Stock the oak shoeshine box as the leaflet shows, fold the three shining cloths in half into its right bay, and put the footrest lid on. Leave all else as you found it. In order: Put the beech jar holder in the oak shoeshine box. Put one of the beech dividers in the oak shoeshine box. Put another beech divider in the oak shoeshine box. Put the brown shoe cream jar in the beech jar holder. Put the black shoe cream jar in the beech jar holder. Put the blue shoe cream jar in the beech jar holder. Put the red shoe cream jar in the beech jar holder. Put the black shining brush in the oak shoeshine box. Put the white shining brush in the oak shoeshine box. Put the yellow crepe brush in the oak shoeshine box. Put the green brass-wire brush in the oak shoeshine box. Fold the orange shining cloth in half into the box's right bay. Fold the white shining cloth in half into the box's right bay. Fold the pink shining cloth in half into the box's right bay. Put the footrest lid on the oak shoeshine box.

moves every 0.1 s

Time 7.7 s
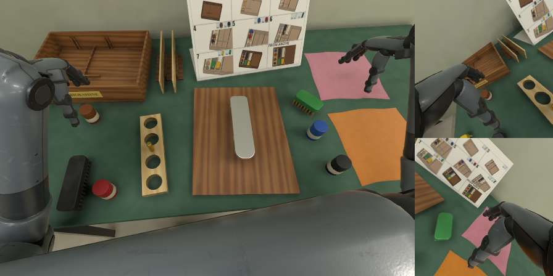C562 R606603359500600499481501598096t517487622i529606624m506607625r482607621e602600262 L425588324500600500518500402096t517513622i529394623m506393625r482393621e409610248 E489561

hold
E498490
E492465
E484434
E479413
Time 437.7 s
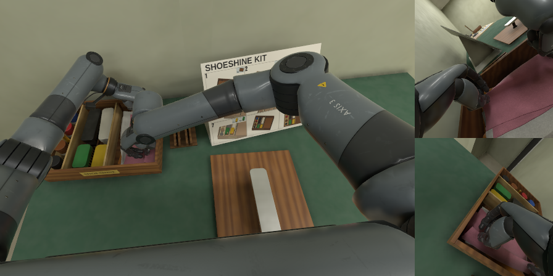C559 R443651326519598502402519490010t517535623i525562624m506561624r487541563e540563318 L439650372519598502402519492008t517465623i525440624m506440624r487459563e408587287 E494558

R498497500t500494501i500502500m500503500 L498497500t500505500i500498500m500497500
R498495500t500493500i501507500m500507500r500500502 L498495499t500508500i501493500m500493500
R498493500t500496500 L498493499t500507500i501493500m500494500
R497490500t500496500 L497491499
R496486499 L497487500t500503500i500497500
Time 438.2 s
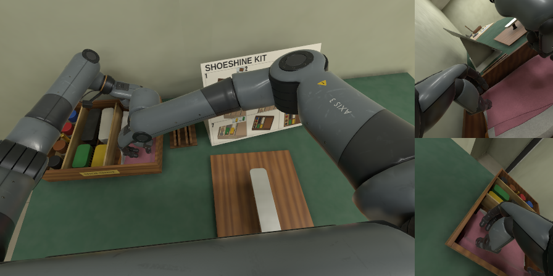C559 R442648326519598502402519490028t517525623i526569624m506569624r487540567e539562318 L438647372519598502402519492028t516475624i526431625m506431625r487459566e406586286 E494558

R496483499 L497483499e490494498
R497481499 L496480499
R497479500e498485503 L496479499
R496479499e500487502 L497479500
R496482499e500492501 L497482500
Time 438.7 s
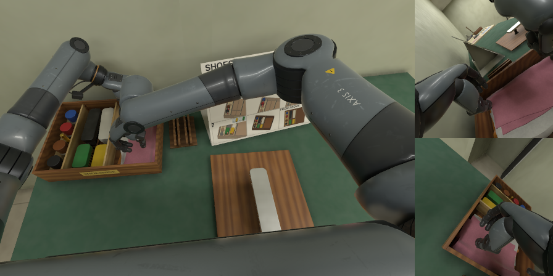C559 R440638326519598502402519490029t517524623i526570624m506569624r487540567e539556319 L436637372519598502402519492029t516476624i526430625m506430625r487459566e402583285 E494558

R497485499e499493501 L497485500
R498491500 L498492499
hold
hold
hold
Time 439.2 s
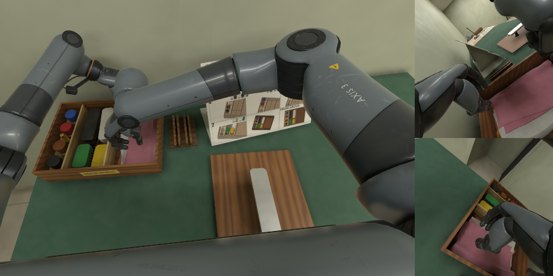C559 R439634326519598502402519490029t517524623i526570624m506569624r487540567e539554319 L435633372519598502402519492029t516476624i526430625m506430625r487459566e400582284 E494558

B496500500
B486500500
B471500500
L501497496 B457500500
B447500499
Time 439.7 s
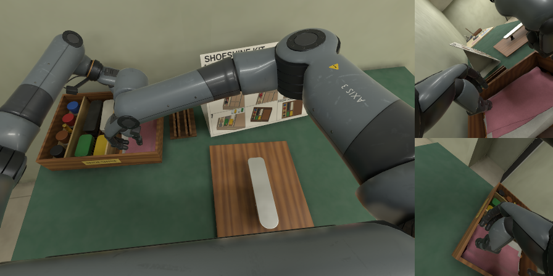C559 R439634324519598501402519490029t517524623i526570624m506569624r487540567e539554320 L435633370519598501402519492029t516476624i526430625m506430625r487459566e400582284 E494558

B443500499
B442500499
B446500500
B455500500
B468500500
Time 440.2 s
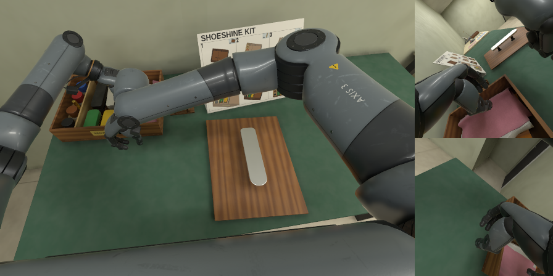C558 R439633326519598502402519490029t517524623i526570624m506569624r487540567e539554322 L435632372519598502402519492029t516476624i526430625m506430625r487459566e400582287 E494558

B483500500
hold
hold
hold
hold
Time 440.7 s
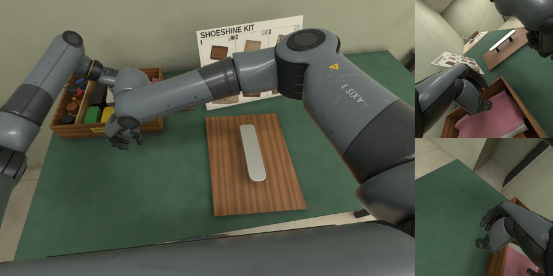C559 R439634325519598502402519490029t517524623i526570624m506569624r487540567e539554318 L435633371519598502402519492029t516476624i526430625m506430625r487459566e400582283 E494558

hold
hold
hold
hold
hold
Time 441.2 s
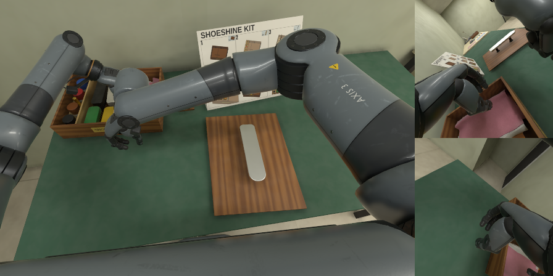C559 R439634325519598502402519490029t517524623i526570624m506569624r487540567e539554319 L435633372519598502402519492029t516476624i526430625m506430625r487459566e400582284 E494558

R500499499
R499497497499501502500
R497494497497502504500e507509500
R497492497495503505500e511516499
R497489497494504506500e514520498
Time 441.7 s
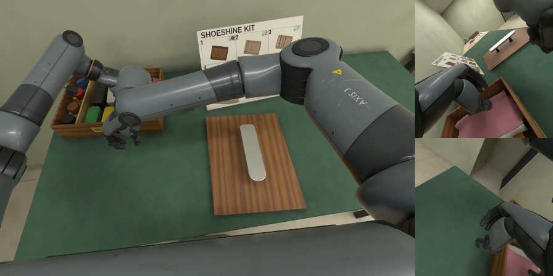C559 R438631324513599496401513493029t517524623i526570624m506569624r487540567e542558319 L435633372519598502402519492029t516476624i526430625m506430625r487459566e400582284 E494558

R497486499493505508500e516522497
R499483502492506509500e518524496
R503481507492508510500e522529493
R508479513492510511500e525530491
R515478521491512512500e528533487
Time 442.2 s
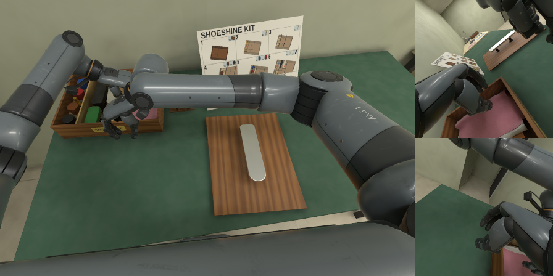C559 R438620328493598481400494507029t517524623i526570624m506569624r487540567e552571316 L435633372519598502402519492029t516476624i526430625m506430625r487459566e400582284 E494558

R523479528492514512500e530535483
R534483535493516511500e532536478
R546486540493518510500e534535474
R559491544494520509500e535534469
R572497545495522507500e536532464
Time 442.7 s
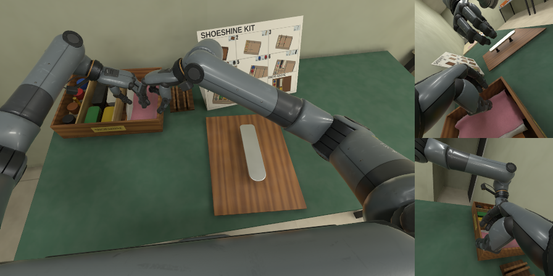C559 R461612349467591477411478541029t517524623i526570624m506569624r487540567e570590304 L435633372519598502402519492029t516476624i526430625m506430625r487459566e400582284 E494558

R584504543496524504500e536529460
R595509538496525501500e536524457
R604512531497525499500e535520454
R611515522498525497500e533515451
R614515511498525494500e531510450
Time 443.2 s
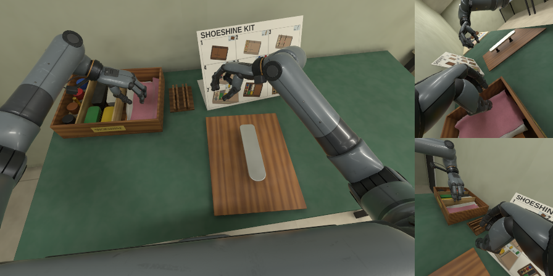C559 R515618366458590490440481578029t517524623i526570624m506569624r487540567e589602280 L435633372519598502402519492029t516476624i526430625m506430625r487459566e400582284 E494558

R615514501497524491500e529504450
R613511492498523490500e527500452
R608506484498521488500e525496453
R600501477498519487500e522492457
R590497473498517487500e518489460
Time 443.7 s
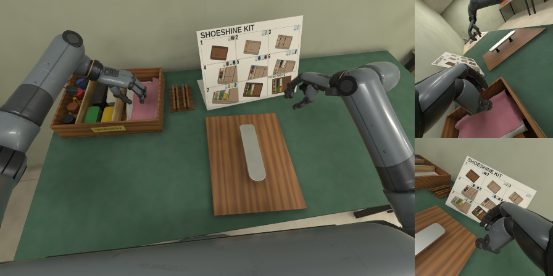C559 R573621360475597501473492596029t517524623i526570624m506569624r487540567e603602254 L435632372519598502402519492029t516476624i526430625m506430625r487459566e400582284 E494558

R580494472498515487500e516488464
R569490472498513488500
R558489473497511489500
R548488477498509490500
R537489481498507492500
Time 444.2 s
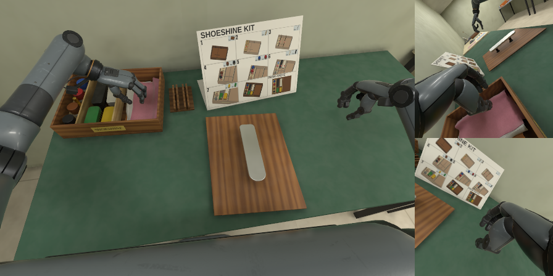C559 R607616346494600501494498600029t517524623i526570624m506569624r487540567e609596237 L435632372519598502402519492029t516476624i526430625m506430625r487459566e400582285 E494558

R527491485499506493500
R517494490499504495500e505492491
R508497495
hold
R500500500
hold
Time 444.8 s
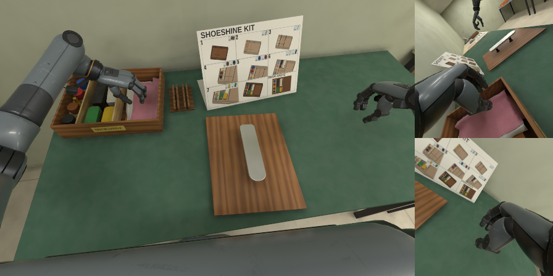C559 R614614342500600500499500600029t517524623i526570624m506569624r487540567e611593233 L435632372519598502402519492029t516476624i526430625m506430625r487459566e400582284 E494558

hold
L505495498500500502500t500504500i500496500m500496500
L512490495499500505500t500510500i501491500m500491500
L519486492499500509500t500511500i501490500m500489500
L525484490499500511500t500501500i500499500m500499500
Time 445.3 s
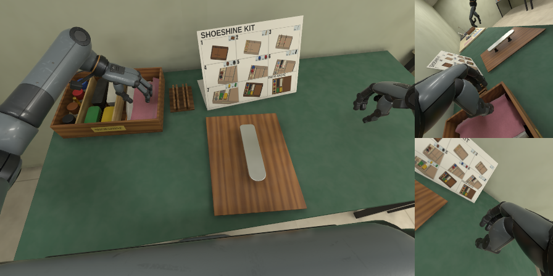C559 R613614342500600500499500600029t517524623i526570624m506569624r487540567e611593233 L441628369510600501401510491047t516485624i526421625m506421625r487459566e399582283 E494558

L530486488499500510500t500502500i500498500m500498500
L533490486499501508500t500507500i501493500m500494500
L535493484t500514500i501486500m500486500
L537494484t500517500i502484500m500483500
L539496483i501488500
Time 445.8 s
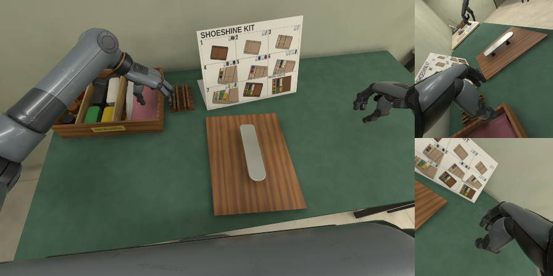C559 R613614342500600500499500600029t517524623i526570624m506569624r487540567e611593233 L459623361500600500400500492075t516499624i528407625m506407625r487459566e398583282 E494558

L540496483
L540497483
L541498483500501500500
L542498483
L541498483
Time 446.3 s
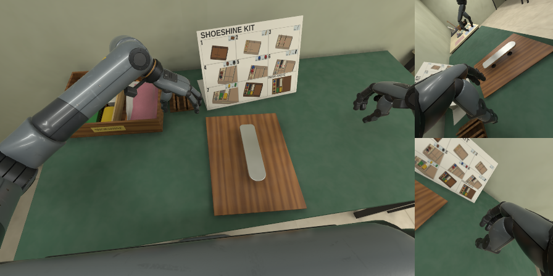C559 R613614342500600500499500600029t517524623i526570624m506569624r487540567e611593233 L481622352500600500400500493083t516503624i528403625m506404625r487459566e402586283 E494558

L541498483
L540499483t501504500i500497500m500496500
L540500484t501508499i501493499m500492500
L540501484
L540503484
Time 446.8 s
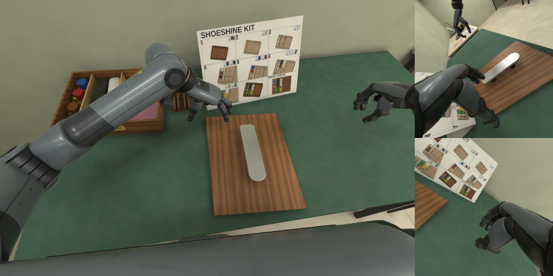C559 R613614342500600500499500600029t517524623i526570624m506569624r487540567e611593233 L502622343500600500400500493096t517510623i529397624m506396625r487459566e411590286 E494558

L539505484
L539507485
L539509485
L539511485
L538512484
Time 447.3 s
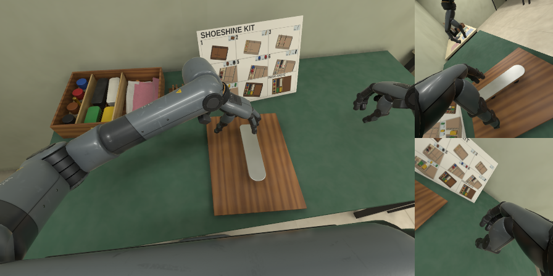C559 R613614342500600500499500600029t517524623i526570624m506569624r487540567e611593233 L524627335500600500400500493096t517511623i529396624m506396625r487459566e423593289 E494558

L535511486499499499500
L531511488
L525509490
L518506493
L509503497501500500500
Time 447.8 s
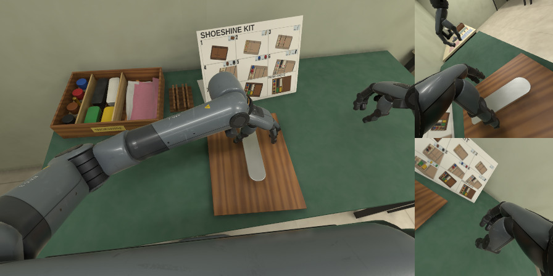C559 R613614342500600500499500600029t517524623i526570624m506569624r487540567e611593233 L537631329500600500400500493096t517511623i529396624m506396625r487459566e433596290 E494558

hold
L499500500
hold
hold
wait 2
Li500499500m500499500r500501505
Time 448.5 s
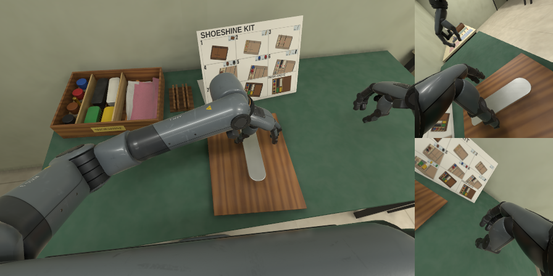C559 R613614342500600500499500600029t517524623i526570624m506569624r487540567e611593233 L537631329500600500400500493096t517511623i529396624m506396625r487459566e434596290 E494558

Lt500501500i500498500r500499524
Lt500502500m500498500r499473549
Li500499500m500498500r496446549
Lt500502499r495437528
Lr497463507
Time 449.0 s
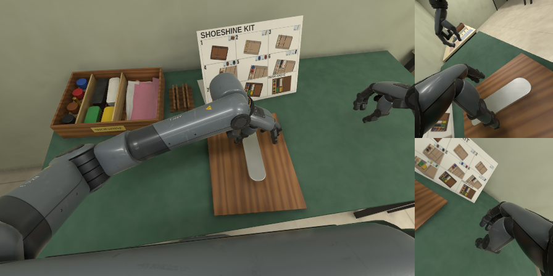C559 R613614342500600500499500600029t517524623i526570624m506569624r487540567e611593233 L537631329500600500400500493096t517512622i529395624m506394625r484413623e434596290 E494558

Lt500501500r498483498
Lr499492498
hold
hold
L500503499t500496501i499508501m500504499r500505500
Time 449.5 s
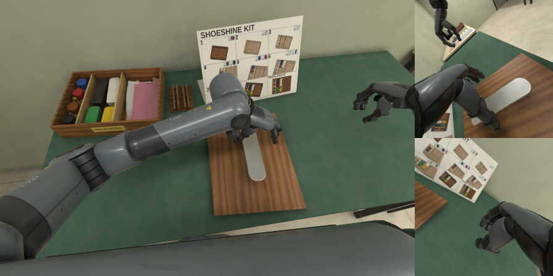C559 R613614342500600500499500600029t517524623i526570624m506569624r487540567e611593233 L537631329500600500400500493096t517513622i529394623m506393625r482393621e434596290 E494558

L500506499t500490502i499509502m500510500
L500510499i499507501m500504500r501506500
L499513499i500503500m500505500r501506500
L499515498t500494501i500503500m500501500
L499516498t500499500i500500499r500502500
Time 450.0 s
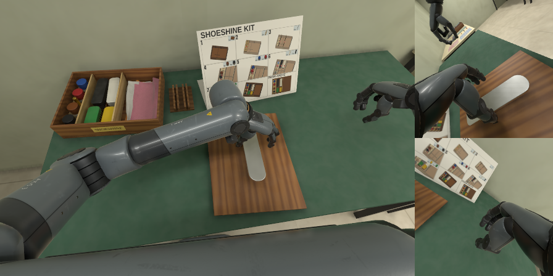C559 R613614342500600500499500600029t517524623i526570624m506569624r487540567e611593233 L537637329500600500400500493083t517503624i528404625m506402625r483402621e433598289 E494558

L500517499t500496500i500502500m500501500r500501500
L500518499t500502499i500499500m500502500
L500517499
L500517500
L500516500
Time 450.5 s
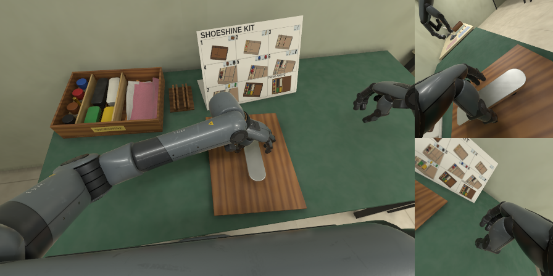C559 R613614342500600500499500600029t517524623i526570624m506569624r487540567e611593233 L537646328500600500400500493082t517502623i528404625m506403625r483403621e434600286 E494558

L500514500
L500511500
L500507499
L499504499
hold
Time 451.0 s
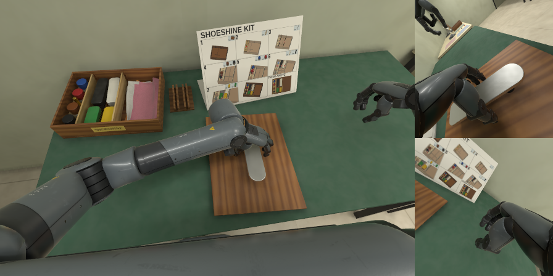C559 R613614342500600500499500600029t517524623i526570624m506569624r487540567e611593233 L537652328500600500400500493083t517503623i528404625m506403625r483403621e435601285 E494558

hold
hold
Lt500493500i500505500m500505500r501506500
hold
Lt500494500i500505500m500505500r501506500
Lt500496500i500505500m500505500r500505500
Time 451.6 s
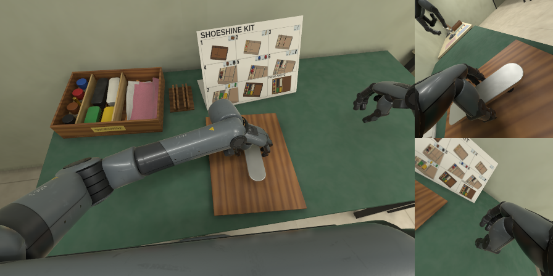C559 R613614342500600500499500600029t517524623i526570624m506569624r487540567e611593233 L537652328500600500400500493071t517496623i528409625m506409625r484410621e435601285 E494558

Li500501500m500501500
Lt500490500i500504500m500502500
Lt500499500i500502500m500502500
Lt500494500i500504500
Lt500499500i500502500m500502500r500503500
Li500505500m500505500r500505500
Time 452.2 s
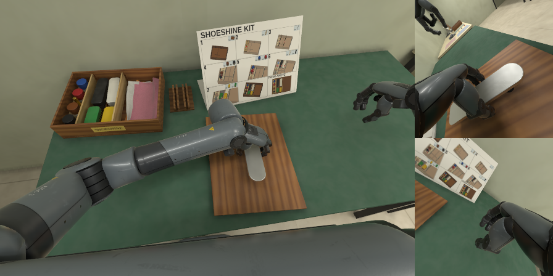C559 R613614342500600500499500600029t517524623i526570624m506569624r487540567e611593233 L537652328500600500400500493059t517489623i527414625m506412625r484413621e435601285 E494558

Lm500505500
L500500500t500498500i500501500m500501500r500501500
Lt500488499i500505500m500502499r500502500
Lt501479497i499510499m500504499r500503500
Lt501480497i499511499m500505499
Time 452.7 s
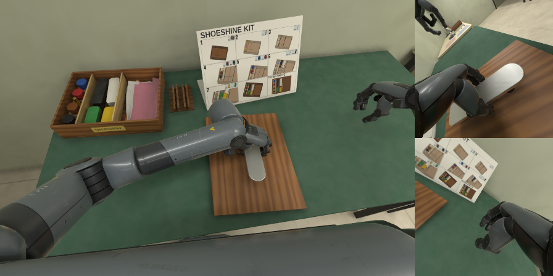C559 R613614342500600500499500600029t517524623i526570624m506569624r487540567e611593233 L537652328500600500400500493050t517483623i527417625m506415624r484415621e435601285 E494558

Lt502472494i499517498m500508499r500506500
hold
Lt503469492i498520497m500512498
Li498521497
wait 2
L499497500
L499496500
L499493500
L500490500
